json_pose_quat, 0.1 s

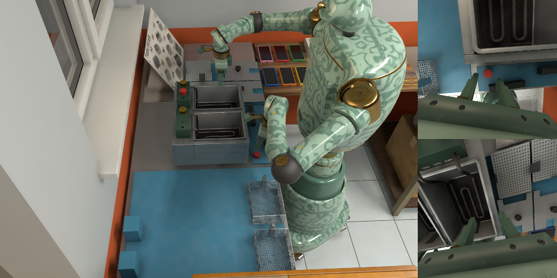R 468 -192 198, 2 0 -100, -2 -100 0, 50. L 330 101 107, 21 -6 -98, -29 -96 0, 40. Base. Camera 553 1066 1226, -2 -66 -75, -100 4 -1
{"right": {"position": [0.468, -0.192, 0.198], "rotation": [0.000, 1.000, -0.012, 0.008], "gripper": 0.050}, "left": {"position": [0.330, 0.101, 0.107], "rotation": [0.015, 0.983, -0.145, 0.109], "gripper": 0.040}, "base": [0.000, 0.000, 0.000]}

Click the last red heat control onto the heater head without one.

{"right": {"position": [0.459, -0.196, 0.194], "rotation": [0.000, 1.000, 0.001, -0.001]}, "left": {"position": [0.327, 0.096, 0.074], "rotation": [0.017, 0.985, -0.132, 0.112]}}
